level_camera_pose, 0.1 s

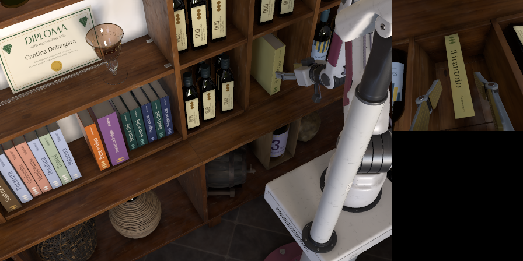R 280 1198 1221, -38 60 71, -88 1 -47, 70. Camera 1396, -4 78 62, 100 5 0
R570800555462560571412501453070

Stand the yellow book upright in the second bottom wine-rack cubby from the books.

R570800554462560571412501453070
